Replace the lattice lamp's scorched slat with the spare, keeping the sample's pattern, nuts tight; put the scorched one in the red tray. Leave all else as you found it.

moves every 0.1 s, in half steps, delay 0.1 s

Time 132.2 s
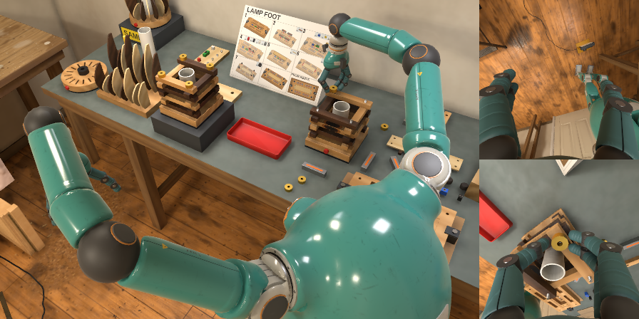C547 R570727550500600500595500531030t500476646i512523647m488523647e612663489 L402685398500600501585500553126t500575645i512426647m488426647e443638335

R500500500500540500500t500505498i500497499m500497499
R500500500t500510496i500492498m500492498
R500500500500496500500t500516493i500490496m500488495
R500498500500458500500t500518492i500488495m500486494
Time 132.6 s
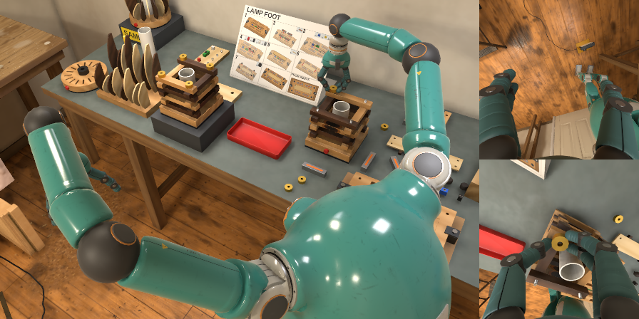C547 R570727550500600500600500493019t500482645i512517646m488518646e611662489 L402685398500600501585500553126t500575645i512426647m488426647e442638335

R500498500500414500500t500518492i500487495m500485494
R502498498500390500500e506504501
R502498500500386500500m500486495
R502498500498384500500
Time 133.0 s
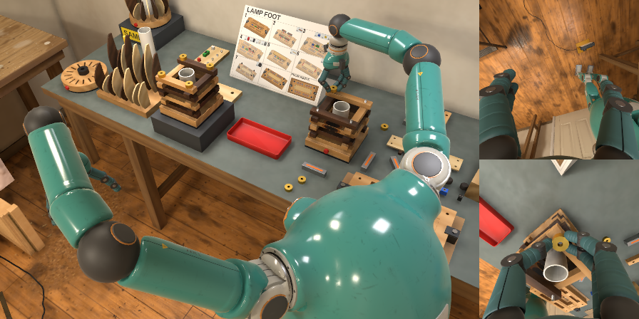C547 R570727550500600500590500544016t500483645i512515646m488517646e612663489 L402685398500600501585500553126t500575645i512426647m488426647e442638335

R502498500498384500500e504508500
R502498500500384502500
R502498500500384502500
R502498502500382500500e502504500
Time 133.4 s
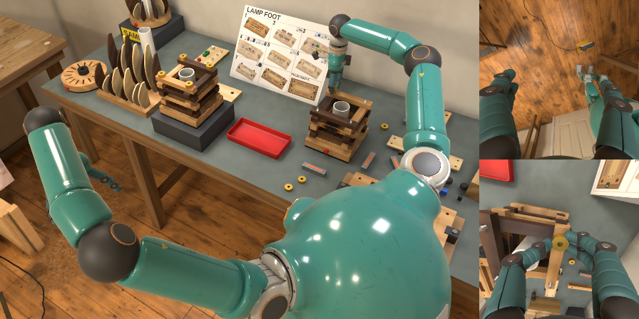C547 R570727550500600500525500597016t500483645i512515646m488517646e614665489 L402685398500600501585500553126t500575645i512426647m488426647e442638335

R502498502500382500500
R502498502500384500500
R502498502498384500500e498504502
R500498502498384500500
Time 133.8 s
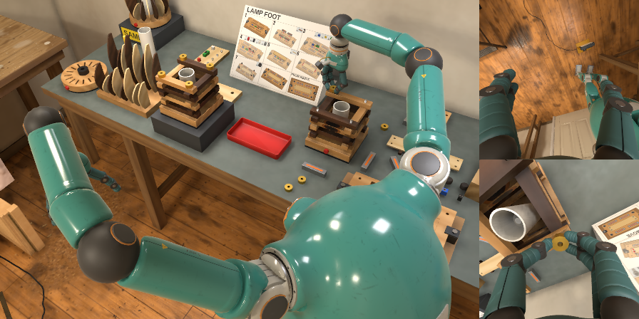C547 R570727550500600501441499581016t500483645i512515646m488516646e615667489 L402685398500600501585500553126t500575645i512426647m488426647e442638335

R500498502500382500500
R500498502500382500500
R500498502500384500500e498502502
R500498502498384500500
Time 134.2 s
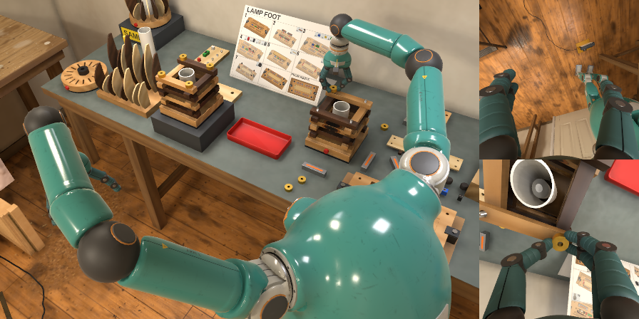C547 R571727550500600500400500508016t500483645i512515646m488516646e615669490 L402685398500600501585500553126t500575645i512426647m488426647e442638335

R498498502498382500500
R498498502500382500500
R498498502500384500500e500500500
R498498502500384500500
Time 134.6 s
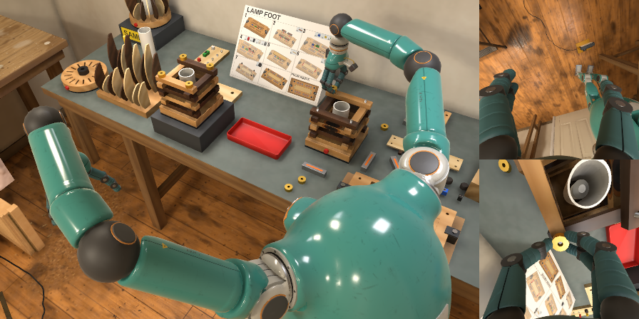C547 R571727551500600500430500429016t500483645i512516646m488516646e615670490 L402685398500600501585500553126t500575645i512426647m488426647e443638335

R498498500500384500500
R498498500500384500500
R498498500498386500500t500515494i500490497m500488496e496502500
R498498500498420500500t500506498i500496499m500495499
